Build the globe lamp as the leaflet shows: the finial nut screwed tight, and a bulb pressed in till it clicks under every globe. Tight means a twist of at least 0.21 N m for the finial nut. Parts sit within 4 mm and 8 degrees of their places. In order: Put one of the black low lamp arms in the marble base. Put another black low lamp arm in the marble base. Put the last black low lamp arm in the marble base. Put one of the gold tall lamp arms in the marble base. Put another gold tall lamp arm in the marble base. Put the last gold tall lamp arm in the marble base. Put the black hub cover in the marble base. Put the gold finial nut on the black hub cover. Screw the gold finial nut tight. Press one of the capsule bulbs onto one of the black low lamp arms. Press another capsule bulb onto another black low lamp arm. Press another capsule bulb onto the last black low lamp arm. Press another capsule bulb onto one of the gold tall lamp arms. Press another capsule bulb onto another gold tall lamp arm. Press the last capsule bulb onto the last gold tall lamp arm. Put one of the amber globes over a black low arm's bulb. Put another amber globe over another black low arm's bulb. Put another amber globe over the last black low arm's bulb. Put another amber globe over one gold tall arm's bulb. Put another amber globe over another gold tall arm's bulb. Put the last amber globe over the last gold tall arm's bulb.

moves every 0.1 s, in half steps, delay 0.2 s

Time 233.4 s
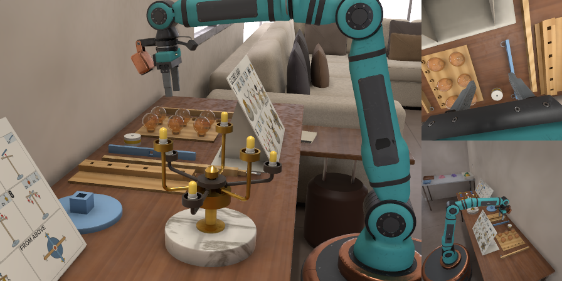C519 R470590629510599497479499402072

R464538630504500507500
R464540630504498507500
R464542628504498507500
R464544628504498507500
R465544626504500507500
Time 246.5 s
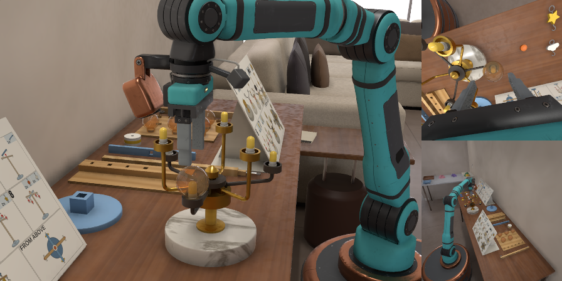C519 R491570453501600500476500403070

R476470629500498500500
R477488635500496500500
R477498635
R476506637502496501500
R475512635502498502503
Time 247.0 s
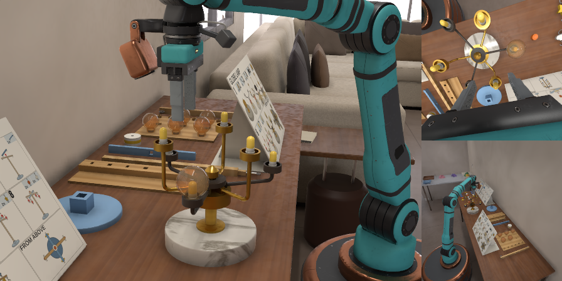C519 R486562479501600500478500403070

R476518634502498502500
R476522634500498502500
R476526634500496502500
R477526634
R476528633
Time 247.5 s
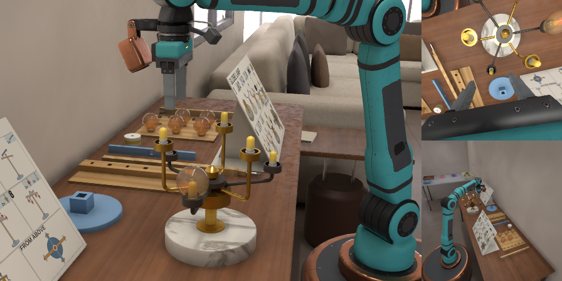C519 R480566508501600500480500402073

R477530633500498500500
R477530633500496500500
R475532633
R476530633502496502500
R475532633
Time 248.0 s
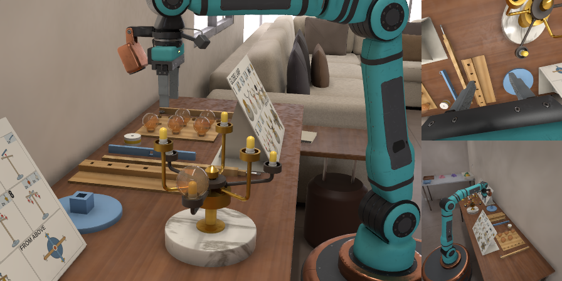C519 R475573536501600499482499402073

R477530632
R476532632502498502500
R476530632
R476532632500496500500
R477532631500496500500
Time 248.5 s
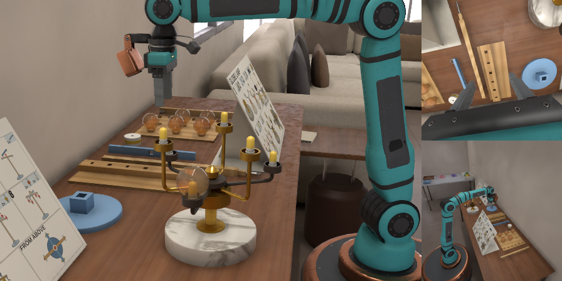C519 R469580564501600500484500401073

R476532631
R475530631502498502500
R475532633502498502500
R475532633
R476532633500496502500
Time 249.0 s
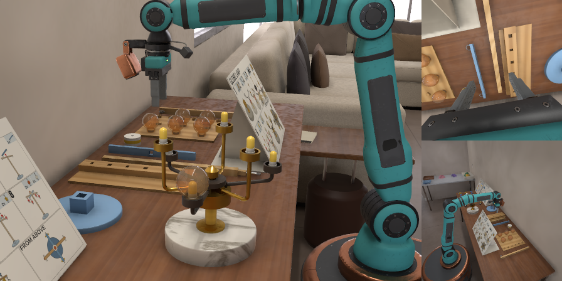C519 R463588592501600500486500401073

R476532633
R477534632
R476534632502498500500
R476536630502496500500
R476536630
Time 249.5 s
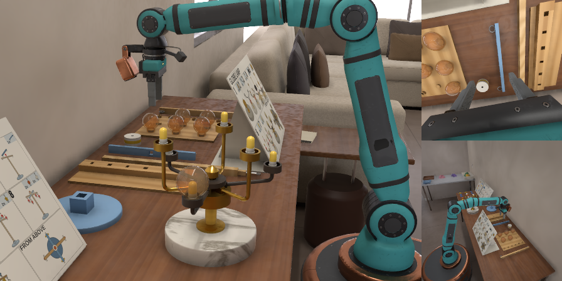C519 R458596621500600499488499401073

R477538630
R478542627502498500500
R477544623
R482542600500498502500
R487536574500498502500
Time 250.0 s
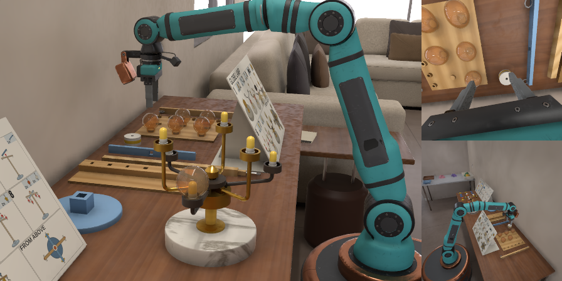C519 R452604648501600500490500401073

R494522541
R498510518
hold
hold
hold
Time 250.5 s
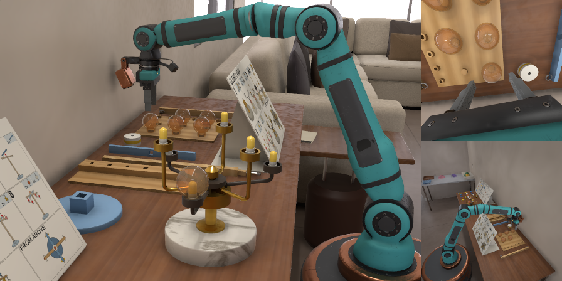C519 R450610661500600499491499400073

hold
hold
R502498498
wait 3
R500520498
R500542498
R500560498
R502560500
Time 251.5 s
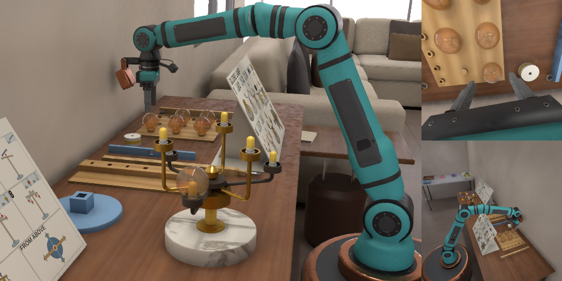C519 R449612661500600500491500400073

R502552500
R502540500
R502524500
hold
hold
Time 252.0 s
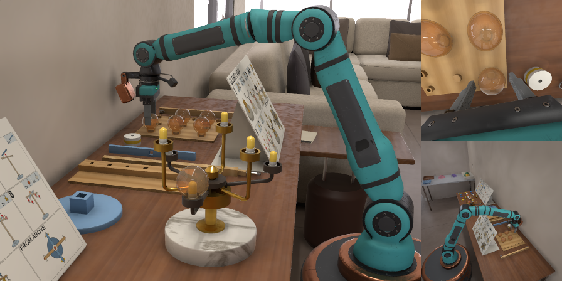C519 R449624660500600500491500400073

R502498500500500500480
hold
hold
hold
hold
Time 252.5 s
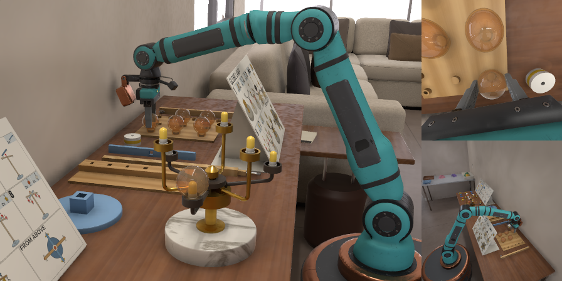C519 R449625660500600500491500400057

R502496500
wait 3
R502476498
R505452493
R516426472
R527412447
R539412422
R547420405500498500500
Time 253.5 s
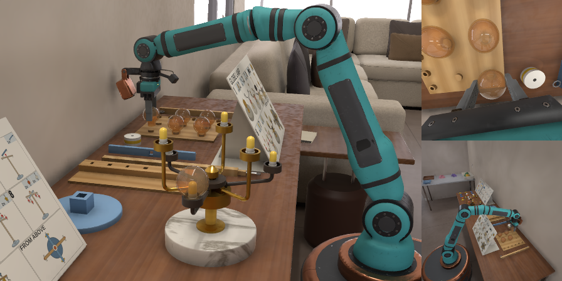C519 R451615657500600500491500400057

R553434395
R556440388
R556446387
R556450385
R558454385
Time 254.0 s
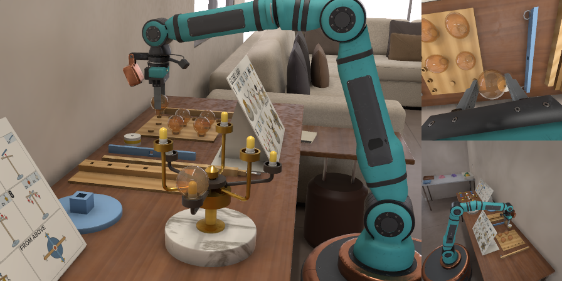C519 R462601635500600500492500400057

R558456385
R560458382
R558460383
R558462383
R560464382
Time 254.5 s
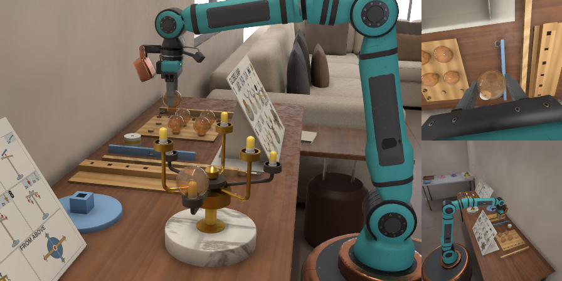C519 R474592610500600500492500400057

R560464380498498498500
R560464380
R558466381
R559466381
R561466381
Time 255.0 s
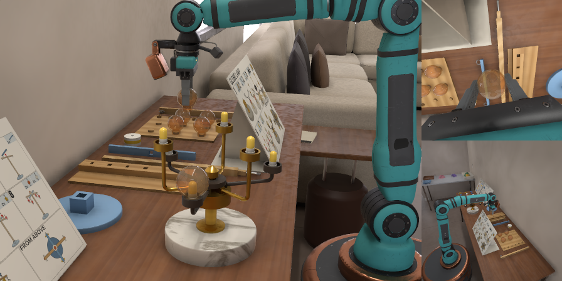C519 R486585584500600500492500400057

R561466381
R561466381
R559464381
R559466381498498500500
R559466381
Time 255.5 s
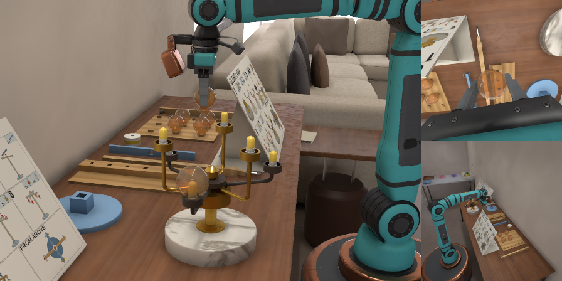C519 R499578558500600500492500400057

R559468381
R560470380
R560472380
R560474380
R560476380
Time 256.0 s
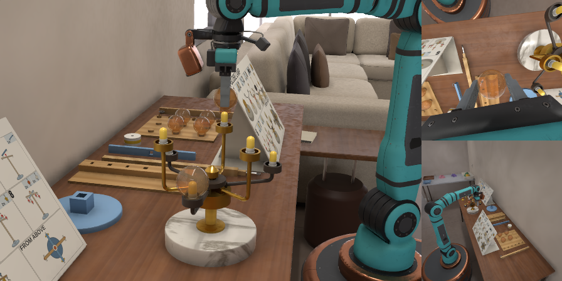C519 R511572533500600500493500400057

R560480378
R562484378
R562492378
R560504380
R556520386
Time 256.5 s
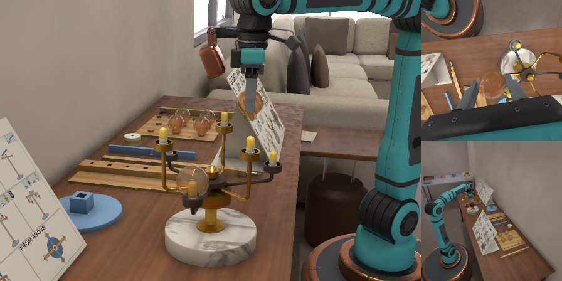C519 R524569507500600500493500400057

R542534413
R528542444498498500500
R516532473
hold
hold
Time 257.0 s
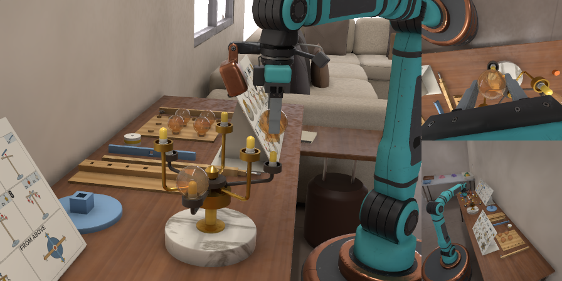C519 R532576490500600500494500400057

R502498500
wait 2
R502516502
R502534502502500500500
R502546502
R502546500
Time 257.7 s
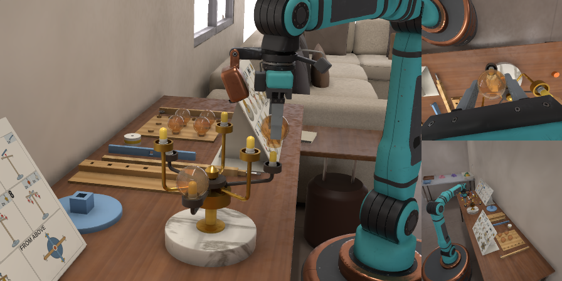C519 R532578490500600499494499400057

R504536500
R504526502
R502516502
R502512502
R502512500
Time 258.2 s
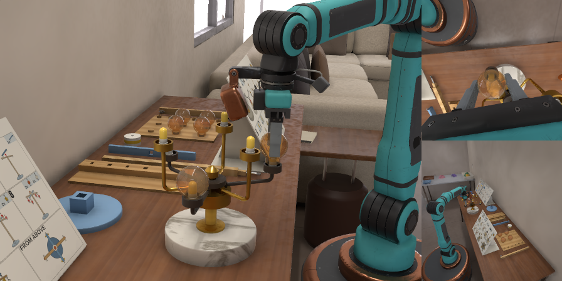C519 R532586490500600500494500400057

R502512500
hold
hold
hold
hold
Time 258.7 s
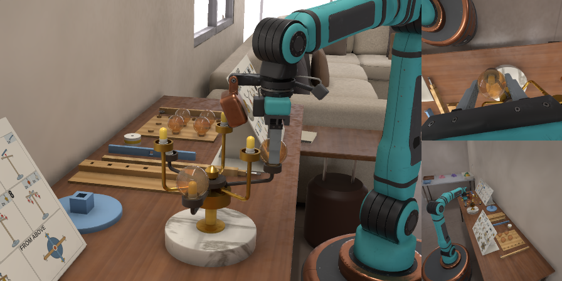C519 R532589490500600500494500400057

hold
R504498502
hold
hold
R502498502500500500513
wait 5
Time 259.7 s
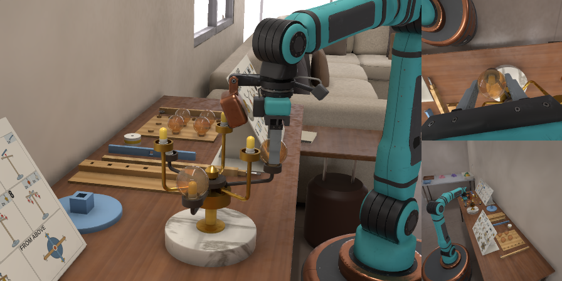C519 R532589490500600500494500400059

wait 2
R504476502
R504456502
R502436502
R500428506
R493420524
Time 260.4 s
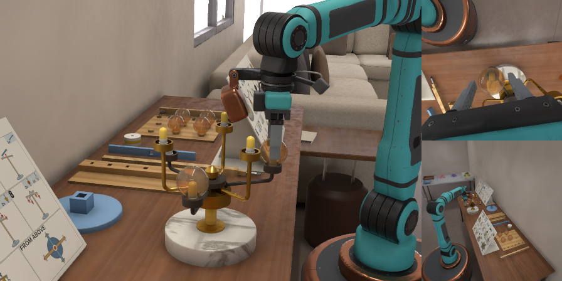C519 R532584490500600500494500400070

R487416553
R479424585500502500500
R472438608
R467454622
R464466627500502500503
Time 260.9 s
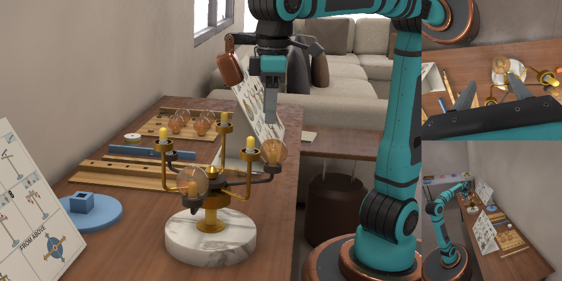C519 R528568502500600500493500400070

R465472631
R463480633
R464484633
R464486633
R464488635502502502500
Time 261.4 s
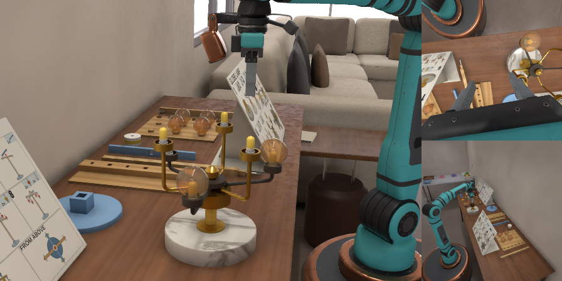C519 R521563527501600499493499400073

R462492635
R462494635
R463496634
R463496634
R463496636502502500500
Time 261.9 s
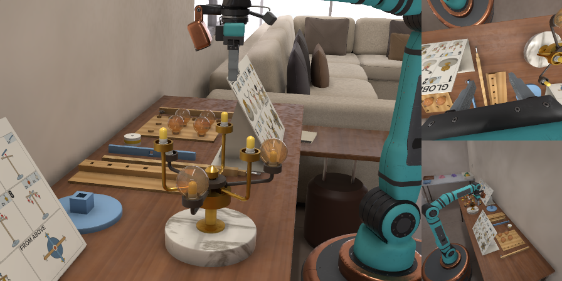C519 R512560558500600499492499400073

R461496636
R462496636
R462496634
R462496634502502502500
R462498634
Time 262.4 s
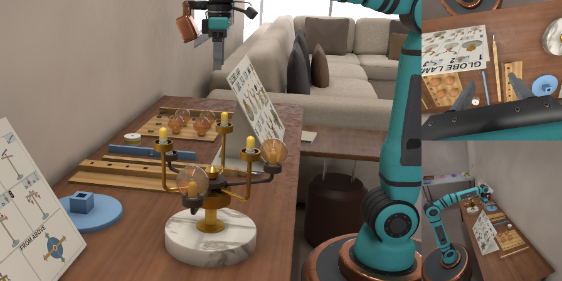C519 R503560586501600499491499400073

R463498636
R461500635
R462502635504502500500
R462506635
R462512635502502500500
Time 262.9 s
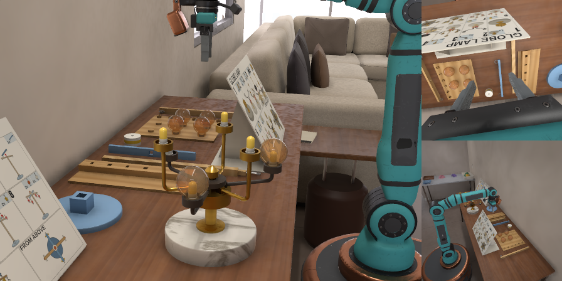C519 R495560615500600499490499401073

R462518633
R463526633
R464534629
R464544627502502500500
R466554623
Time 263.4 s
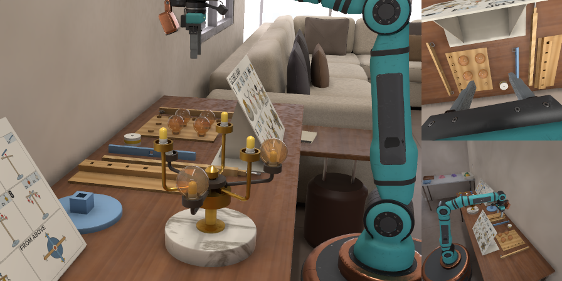C519 R486564643500600499489499401073

R467566617
R469580607
R471592594
R478606579
R482616565
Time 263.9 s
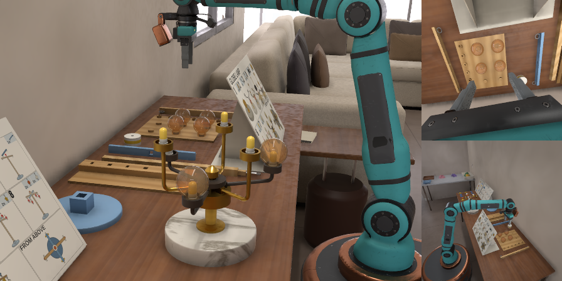C519 R479579667500600499488499401073

R488622548
R492624533
R496606521
R499582510
R500548504
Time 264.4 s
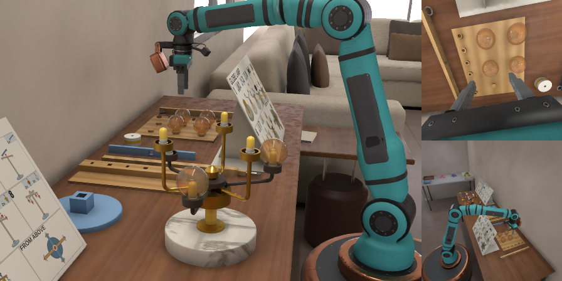C519 R476604678501600500488500401073

hold
R500502498500502502500
R502498498
hold
hold
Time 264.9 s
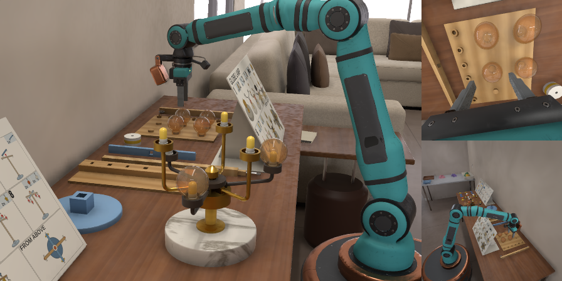C519 R476611678500600500487500401073

hold
hold
R500496498
R499496496
hold
R502498498
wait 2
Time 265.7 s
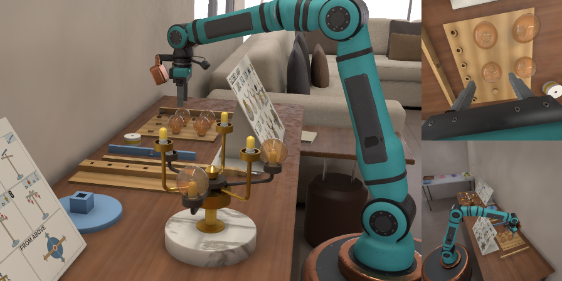C519 R476611678500600500487500401073

R502520500
R502542500
R502558500
R500560498
R502552498
R502544498
R502526500
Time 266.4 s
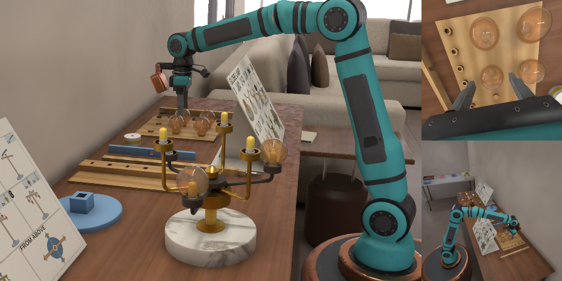C519 R476620678500600500487500401073

hold
hold
R500498498502500500481
hold
hold
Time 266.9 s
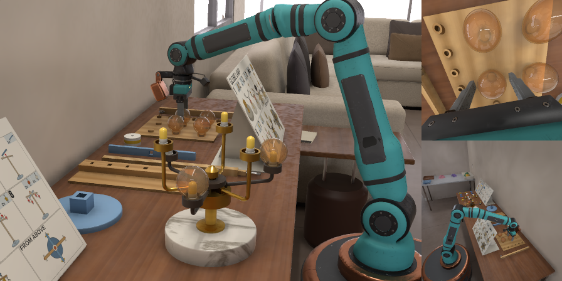C519 R476625678500600500487500401073

R502496500
hold
R502496500500500500496
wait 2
R502474498
R501448494
R501416480
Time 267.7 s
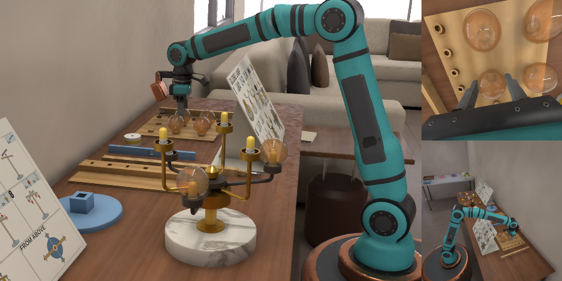C519 R476625678500600500487500401057

R503396459
R503392431
R504398409
R501414389
R502426381
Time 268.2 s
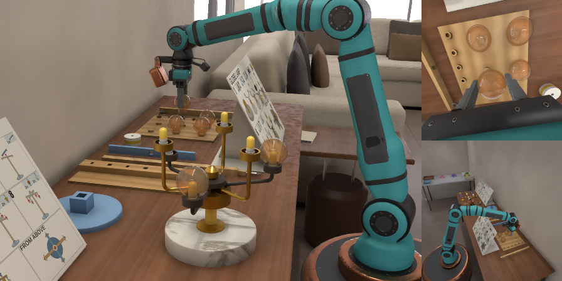C519 R476607670500600501487501401057

R501438373
R503446369
R502454365
R504460362
R504466362
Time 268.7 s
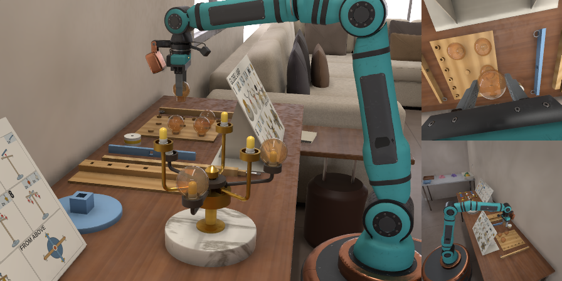C519 R476593644500600501487501401057

R504468362498500500500
R502472361
R504474360
R504476360
R504478360
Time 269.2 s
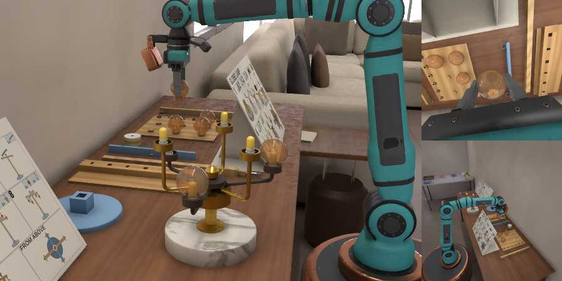C519 R476586615500600501487501401057

R502480361
R504480360
R504480360
R504480360
R504480360
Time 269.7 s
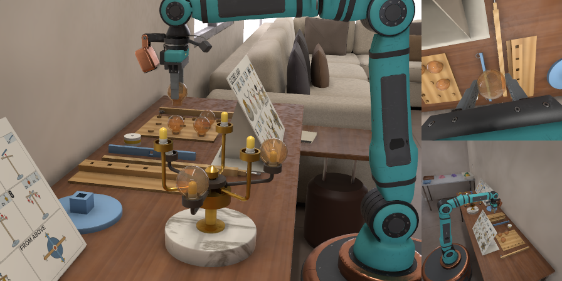C519 R477582585500600501487501401057

R504480358
R504480358
R504482358
R502482361
R502484361
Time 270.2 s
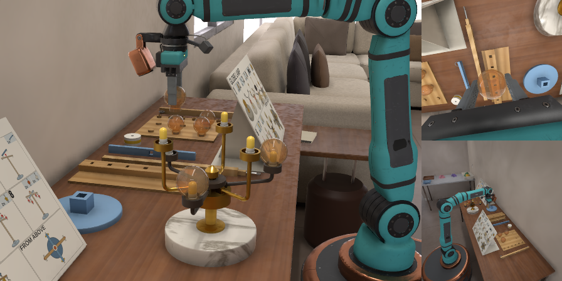C519 R477578554500600501487501401057

R502484361
R504486358
R504490358
R504494364
R503502387
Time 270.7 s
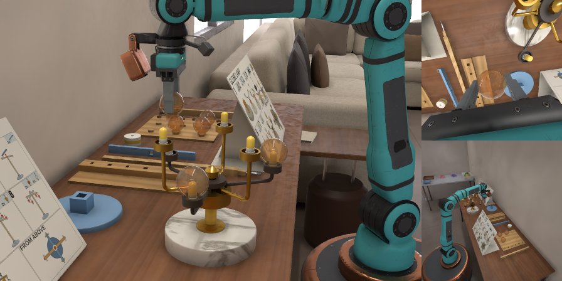C519 R477575524500600501487501401057

R503508415
R501508449
R501504478
hold
hold
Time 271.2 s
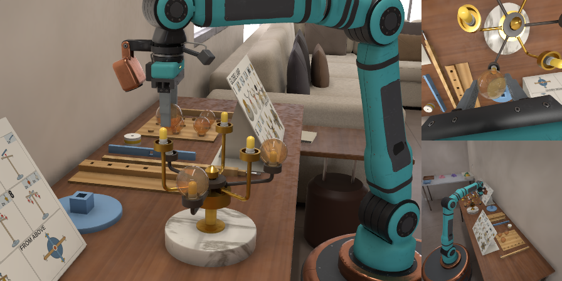C519 R477576504500600501487501401057

hold
hold
hold
R504496503
hold
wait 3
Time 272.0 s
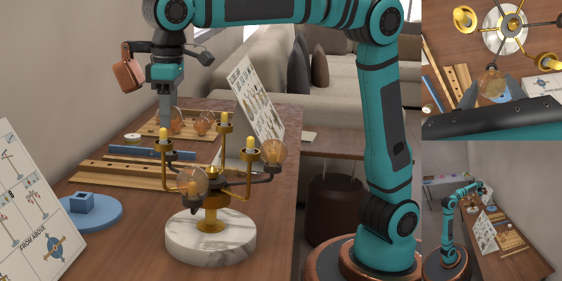C519 R478576504500600500487500401057

R502516500
R502534500
R502546502
R502546502
R502534502
R502524502
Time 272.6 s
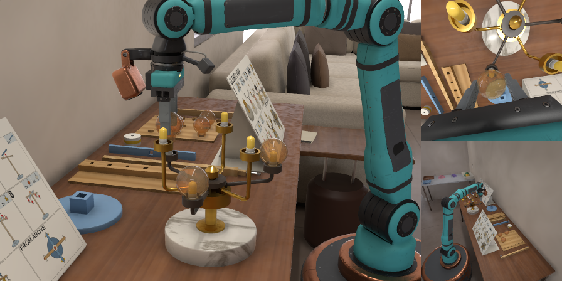C519 R478581504500600500487500401057

R502516502
R502512502
R504512499
R504512499
hold
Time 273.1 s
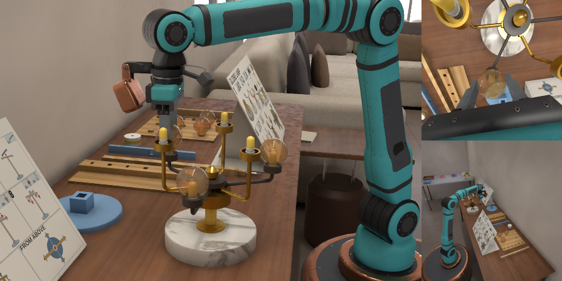C519 R477588504500600500487500401057

R502502502
hold
hold
R502498500500502500513
hold
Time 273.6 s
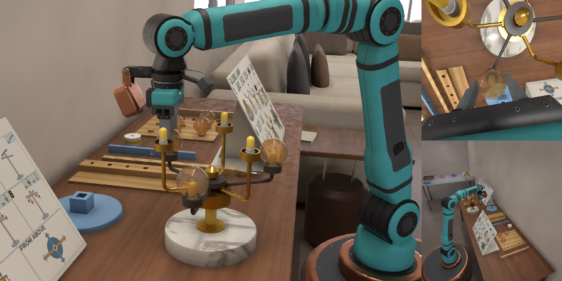C519 R478589504500600500487500401057

hold
R502496502
hold
hold
R502476502
R502454500
